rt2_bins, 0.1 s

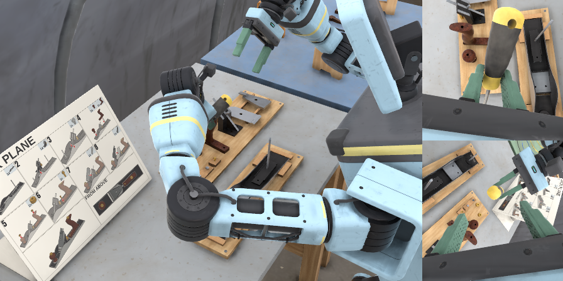R 509 -67 321, 2 78 -63, 33 59 74, 81. L 540 84 211, 3 -55 -83, -94 27 -21, 27. Base. Camera -51 990 1025, 42 -65 -63, -84 -54 0

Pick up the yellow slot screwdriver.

0 131 127 128 123 118 139 101 125 113 135 121 141 140 255 128 128 128
